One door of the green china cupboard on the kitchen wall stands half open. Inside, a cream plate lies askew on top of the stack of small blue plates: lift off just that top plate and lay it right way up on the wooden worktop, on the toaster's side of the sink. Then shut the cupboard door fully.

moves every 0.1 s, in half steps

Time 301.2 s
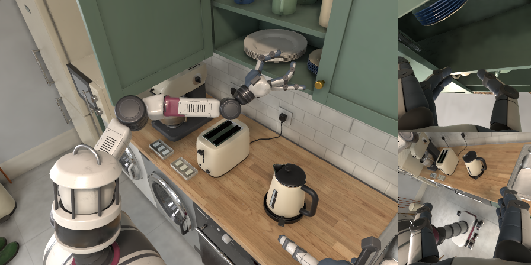C542 R548648317499566575588537469126t500425645i523574647m500574647r477574647e535665218 L560618466579451536442457569050t500535645i523398629m500467647r477467647e434640436

L509494495532484513500e519454460
L509494495532482513500e523460458
L509494495532484510500e527466456
L512496496532484510500e528476460
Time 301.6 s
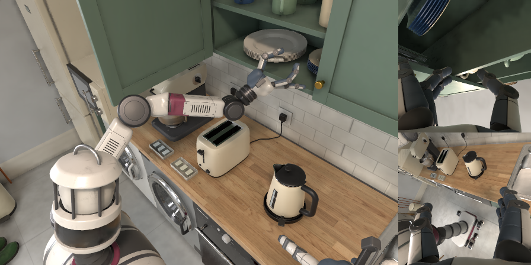C542 R548648317499566575588537469126t500425645i523574647m500574647r477574647e535665218 L561617465579449533439437548050t500535645i523397629m500467647r477467647e439631427

L514496497532484513500e528480460
L516500496532484513500e533482455
L515498494532484510500e537486451
L518500495532484510500e537496455
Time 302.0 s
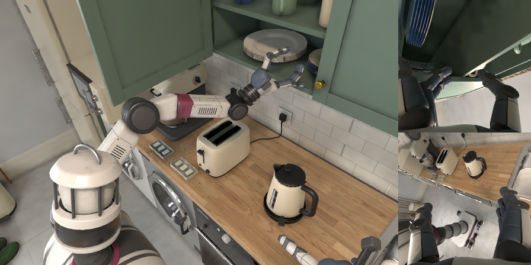C542 R548648317499566575588537469126t500425645i523574647m500574647r477574647e535665218 L565617464580448530441423524050t500535645i523397629m500467647r477467647e446628418

L519502497532484513500e536502461
L521504500532484513500e538508461
L523504501532484510500e541518462
L525506500532484510500e539526475
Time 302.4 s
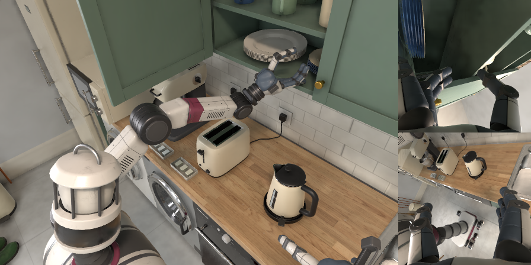C542 R548648317499566575588537469126t500425645i523574647m500574647r477574647e535665218 L570617464581448526447416497050t500535645i523397629m500467647r477467647e454630410

L531512506525486509500
L539514513516492505500
L534516513i500495495
L518512508501500502500
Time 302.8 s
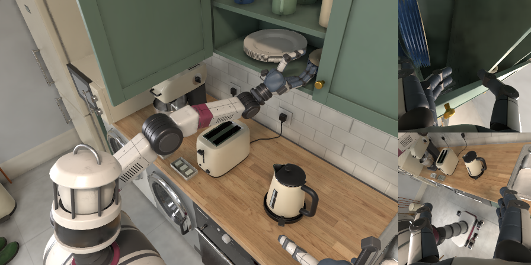C542 R548648317499566575588537469126t500425645i523574647m500574647r477574647e535665218 L576619465581447524449415485050t500535645i523400631m500467647r477467647e461640410

Li500494495
hold
hold
Li500504502
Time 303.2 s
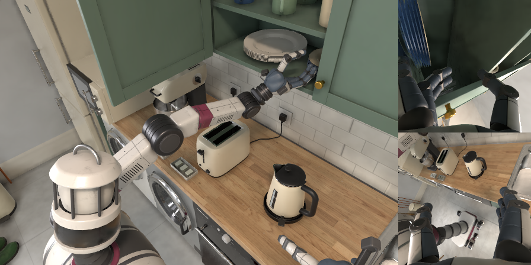C542 R548648317499566575588537469126t500425645i523574647m500574647r477574647e535665218 L576619465582448524450415484050t500535645i523401632m500467647r477467647e462641410

Li500508506
Li500509506
hold
Li500504502
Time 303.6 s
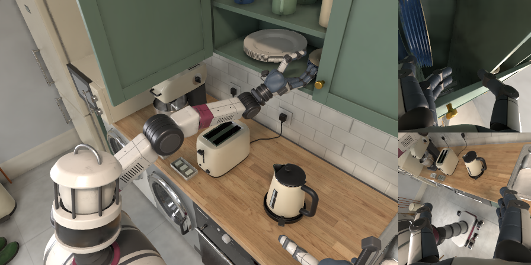C542 R548648317499566575588537469126t500425645i523574647m500574647r477574647e535665218 L577620466582448524450414485050t500535645i523409638m500467647r477467647e462641410

Li500502501
hold
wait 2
L510502502498496505500
L521504505497490511500
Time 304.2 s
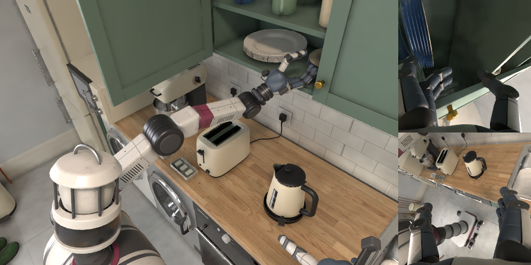C542 R548648317499566575588537469126t500425645i523574647m500574647r477574647e535665218 L578620466583450527453413485050t500535645i523411638m500467647r477467647e462642410

L526504506497488511500
L523504506498490508500
L522502507497492506500
L517502507498492505500
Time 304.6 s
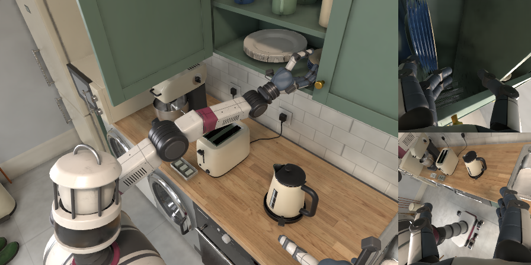C542 R548648317499566575588537469126t500425645i523574647m500574647r477574647e535665218 L582621467583456533459410484050t500535645i523412639m500467647r477467647e465647409

L516502505499494503500
L513502502498496501500
L508502502
L506502503
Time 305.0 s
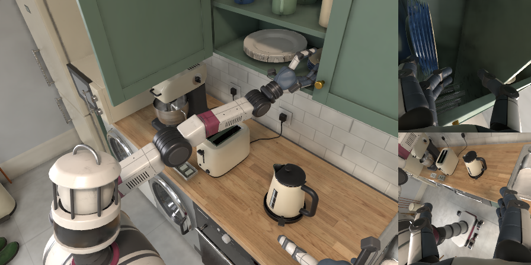C542 R548648317499566575588537469126t500425645i523574647m500574647r477574647e535665218 L585621468583458536461409483050t500535645i523412639m500467647r477467647e467653409

hold
L504504503501500497500
L500502500504500491500
L496502497507500487500e505528504
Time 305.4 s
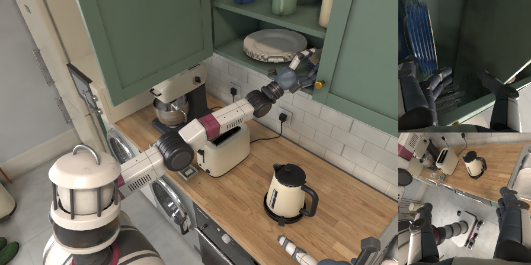C542 R548648317499566575588537469126t500425645i523574647m500574647r477574647e535665218 L585621468582455536459411482050t500535645i523410638m500467647r477467647e468659410

hold
L498502501
L498502501502502495500
hold
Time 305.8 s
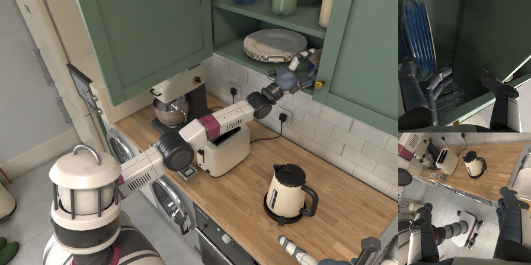C542 R548648317499566575588537469126t500425645i523574647m500574647r477574647e535665218 L584621468581453535457412481050t500535645i523409637m500467647r477467647e468659410

hold
L501502502501500497500i500508505
Li500515508
hold
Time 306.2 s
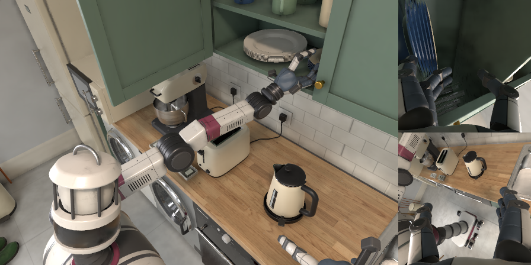C542 R548648317499566575588537469126t500425645i523574647m500574647r477574647e535665218 L584621468581453536457411481050t500535645i523411639m500467647r477467647e468660410

hold
Li500512506
Li500512506
hold
Li500513506
Li500513506
hold
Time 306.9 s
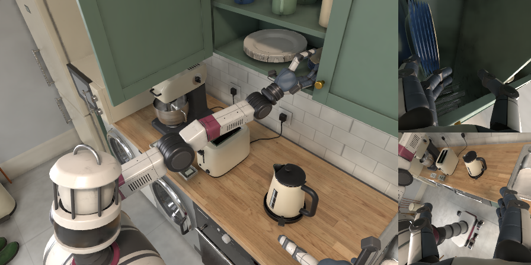C542 R548648317499566575588537469126t500425645i523574647m500574647r477574647e535665218 L585621468581454536458411482050t500535645i523414641m500467647r477467647e468660410

Li500513506
hold
hold
L496494497i500513506
L494492497
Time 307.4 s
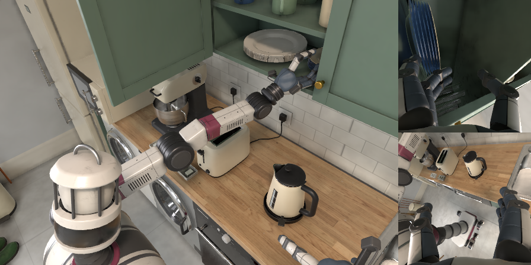C542 R548648317499566575588537469126t500425645i523574647m500574647r477574647e535665218 L585621468581454536458411482050t500535645i523415641m500467647r477467647e468659410

L493488495i500513506
L492488493i500513506
L490488494503502496500
L488488495
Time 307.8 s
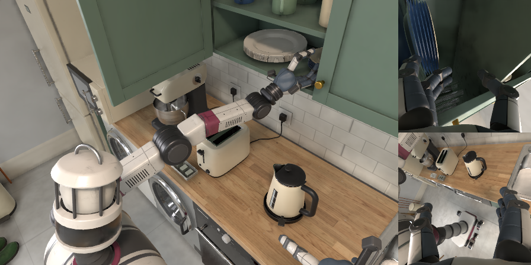C542 R548648317499566575588537469126t500425645i523574647m500574647r477574647e535665218 L583620468581453535456412482050t500535645i523415641m500467647r477467647e466652409

L487490493
L487494493504502498500i500514506
L487498493502504499500
L488504495e493472490
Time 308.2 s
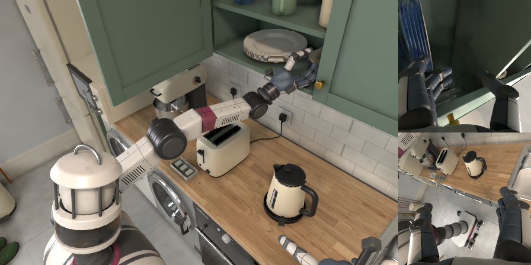C542 R548648317499566575588537469126t500425645i523574647m500574647r477574647e535665218 L580619466581452533455412482050t500535645i523429647m500467647r477467647e464644409

L487502493500502500500i500501501
L486500491500502500500
L487502493500502500500
L487502493500502500500
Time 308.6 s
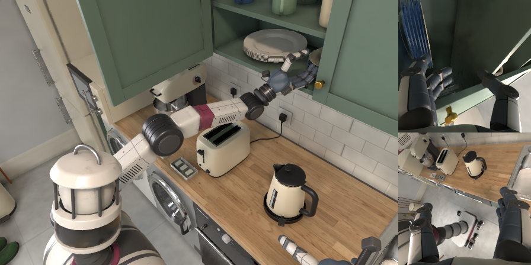C542 R548648317499566575588537469126t500425645i523574647m500574647r477574647e535665218 L578619464581452532455412482050t500535645i523429648m500467647r477467647e462639407

L488502495500502500500
L491502496
L494502497
L496504497500502500500
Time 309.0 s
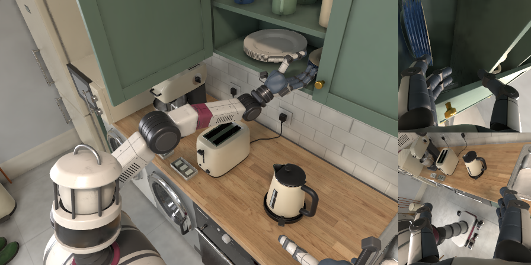C542 R548648317499566575588537469126t500425645i523574647m500574647r477574647e535665218 L576620463582452531455412483050t500535645i523429648m500467647r477467647e460635406

hold
hold
hold
Li500486494
Li500483492
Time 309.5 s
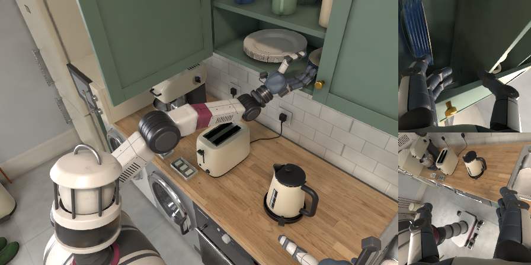C542 R548648317499566575588537469126t500425645i523574647m500574647r477574647e535665218 L576620463582452531455412483050t500535645i523426647m500467647r477467647e460635406

Li500483491
Li500485490
Li500489492
hold
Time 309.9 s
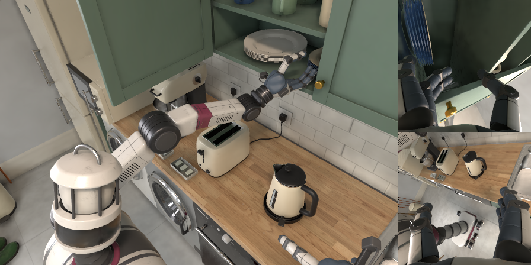C542 R548648317499566575588537469126t500425645i523574647m500574647r477574647e535665218 L576620463582452531455412483050t500535645i523408637m500467647r477467647e460635406

Li500496497
Li500496497
Li500497498
hold
Li500498499
hold
L501502502i500496498
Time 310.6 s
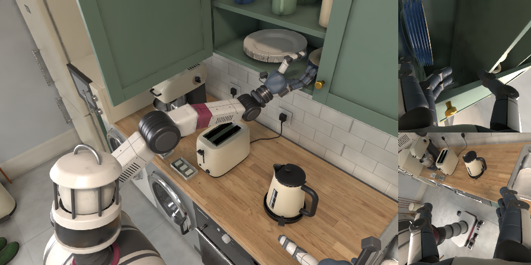C542 R548648317499566575588537469126t500425645i523574647m500574647r477574647e535665218 L576620463582452531455412483050t500534645i523404635m500467647r477467647e460635406

L509502509498498501500i500495496
L519502515499496503500i500494495
L526504515498494505500
L528506514497494506500
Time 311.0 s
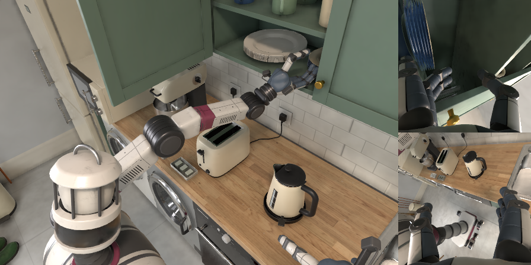C542 R548648317499566575588537469126t500425645i523574647m500574647r477574647e535665218 L580620466582454534457411482050t500534645i523404635m500467647r477467647e463640407

L526508511497496506500
L525510509497498506500i500494495
L521510509498498505500i500494495
L516510509i500494495
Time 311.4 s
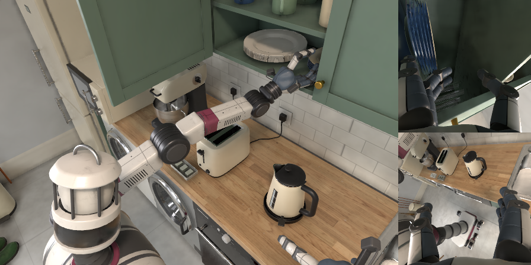C542 R548648317499566575588537469126t500425645i523574647m500574647r477574647e535665218 L584620468583457536461410482050t500535645i523407637m500467647r477467647e466649408

L513506507498498501500i500494495
L509506504i500494495
Li500494495
Li500494495
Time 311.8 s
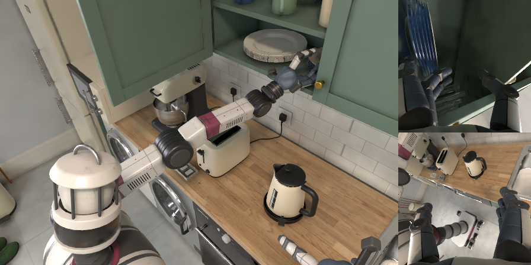C542 R548648317499566575588537469126t500425645i523574647m500574647r477574647e535665218 L585621468583457537461410482050t500535645i523409638m500467647r477467647e468656409

Li500493494
Li500492493
Li500488491
Li500486489
Li500498498
Li500512507
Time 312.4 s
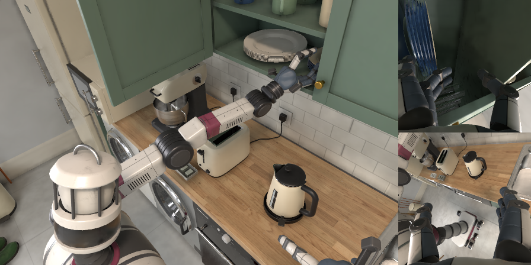C542 R548648317499566575588537469126t500425645i523574647m500574647r477574647e535665218 L585620468582456536460410482050t500535645i523408637m500467647r477467647e468656409

L504506503
hold
hold
hold
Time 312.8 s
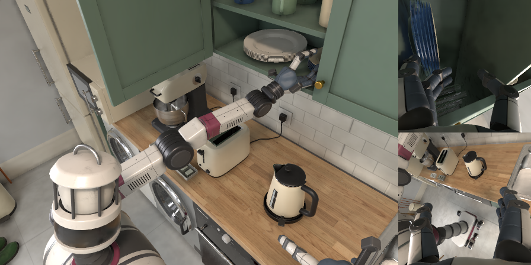C542 R548648317499566575588537469126t500425645i523574647m500574647r477574647e535665218 L585621469583458537462409483050t500535645i523414641m500467647r477467647e468657409

hold
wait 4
L499494498
hold
hold
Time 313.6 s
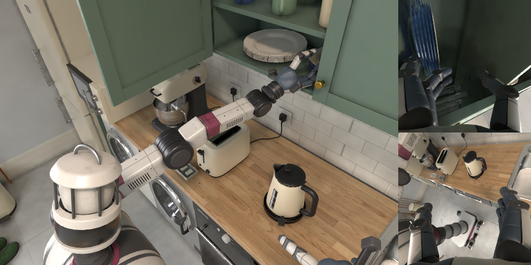C542 R548648317499566575588537469126t500425645i523574647m500574647r477574647e535665218 L585621469583459537462409483050t500535645i523414641m500467647r477467647e468656409

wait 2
Li500507504
Li500508504
Li500509504
Li500510505
hold
L495494503
L490494507
L489492513503498496500
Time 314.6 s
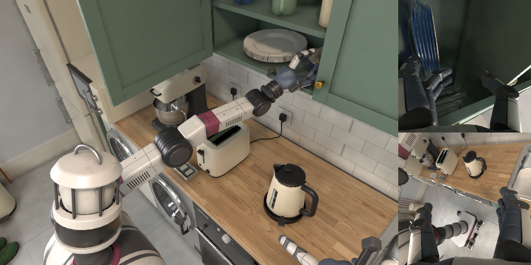C542 R548648317499566575588537469126t500425645i523574647m500574647r477574647e535665218 L585621470583458537462409484050t500535645i523414641m500467647r477467647e467654409

L490494512
L495494503
L500496491
L503496480502502499500
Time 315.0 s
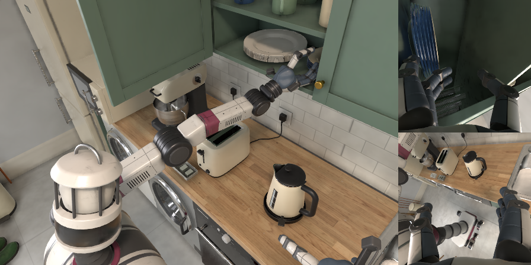C542 R548648317499566575588537469126t500425645i523574647m500574647r477574647e535665218 L584621470583458538461409483050t500535645i523413640m500467647r477467647e467654410

L506494477502504499500i500511505
L507496478
L506498486
L502504499i500507504
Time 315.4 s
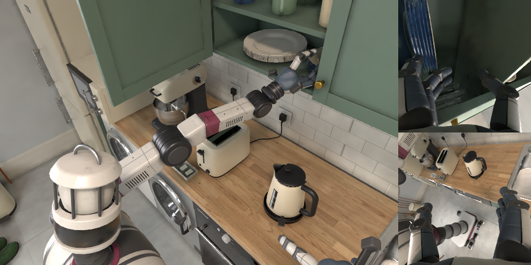C542 R548648317499566575588537469126t500425645i523574647m500574647r477574647e535665218 L585620467583458536461409483050t500535645i523419643m500467647r477467647e467651408

L496502509i500508504
L487500518500498500500i500508503
L485500526500496500500i500509503
L488500524502496499500i500509504
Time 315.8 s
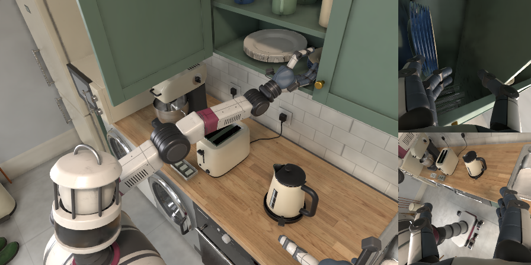C542 R548648317499566575588537469126t500425645i523574647m500574647r477574647e535665218 L583621470583458538462409483050t500535645i523420644m500467647r477467647e466649408

L491498516i500509504
L496498502i500510504
L502498490
L507498478502502499500i500510504
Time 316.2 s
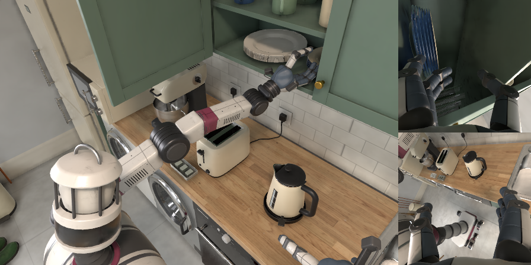C542 R548648317499566575588537469126t500425645i523574647m500574647r477574647e535665218 L582621471582458538462409483050t500535645i523421644m500467647r477467647e466649409

L510496472502504499500i500510504
L509500475500504500500
L508502485
L503502494500502500500
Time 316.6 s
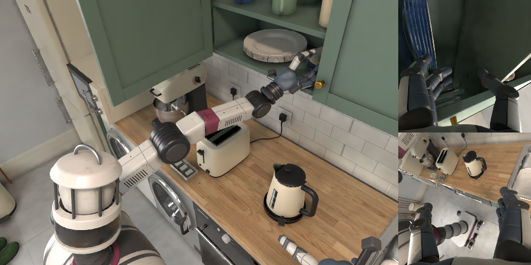C542 R548648317499566575588537469126t500425645i523574647m500574647r477574647e535665218 L584620466583458536461409483050t500535645i523430648m500467647r477467647e466647407

hold
L500502500
hold
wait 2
Li500485494
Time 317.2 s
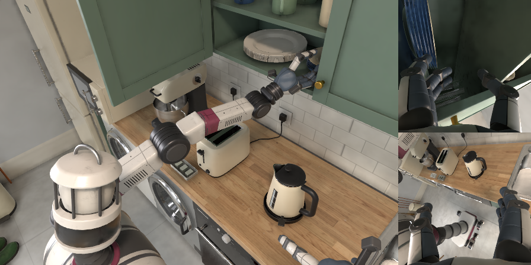C542 R548648317499566575588537469126t500425645i523574647m500574647r477574647e535665218 L584620466583457536461409483050t500535645i523430648m500467647r477467647e466647407

Li500483492
Li500483491
Li500484490
Li500485490
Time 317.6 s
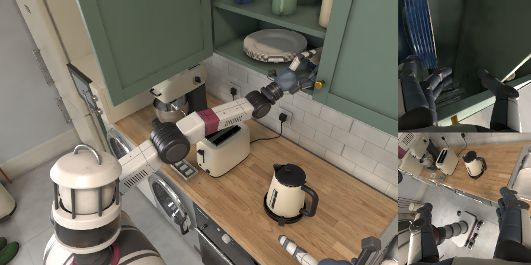C542 R548648317499566575588537469126t500425645i523574647m500574647r477574647e535665218 L584620466583457536461410483050t500535645i523409638m500467647r477467647e466647407

Li500488492
Li500486489
Li500487489
Li500486487
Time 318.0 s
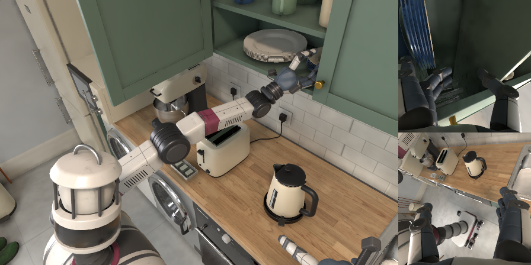C542 R548648317499566575588537469126t500425645i523574647m500574647r477574647e535665218 L584619465583456535460410483050t500534644i523405635m500467647r477467647e466647407

Li500486487
Li500487488
Li500488490
L499508503t500489503i500514510m500508505r500508505
L486502499t500467503i500577523m500522509r500522509
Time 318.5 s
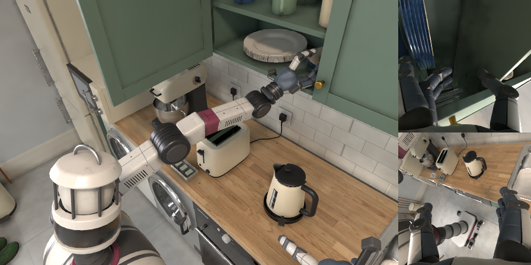C542 R548648317499566575588537469126t500425645i523574647m500574647r477574647e535665218 L584620465583456535460410483048t500533645i523405636m500468648r477468648e466647407

L470492495t500446497i500616509
L475486495t500434482i500580507r500516503
Li500530497m500507500r500508500
L501500502t500470484i500496501m500509499r500506499
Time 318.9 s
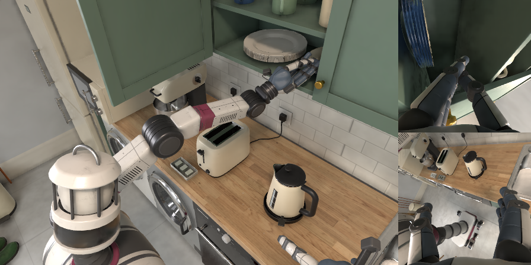C542 R548648317499566575588537469126t500425645i523574647m500574647r477574647e535665218 L580618465583457535461410483000t500484646i523500654m500474658r477487656e463638405

Lt500477484i500493502m500514499
Lt500497498i500492501m500514499r500492500
Lt500507503i500492501m500516499r500492500
Lt500509503
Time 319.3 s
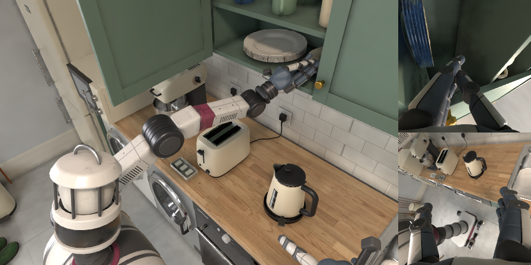C542 R548648317499566575588537469126t500425645i523574647m500574647r477574647e535665218 L580618465583457536461410483000t500483645i523492655m500471658r477487655e463638404

Lt500510503i500492500r500485501
Lt500511503i500492500r500484501
Lt500512503i500490500m500507499r500484501
Lt500513503i500486501r500484500
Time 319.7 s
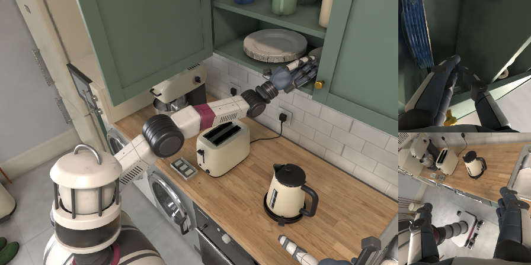C542 R548648317499566575588537469126t500425645i523574647m500574647r477574647e535665218 L580618465583458536461409483000t500498650i523480656m500482657r477469656e463638404

Lt500513502i500485501r500485499
Lt500514502i500485500r500487499
Lt500514501i500487499r500487498
Lt500513501i500487499r500488497
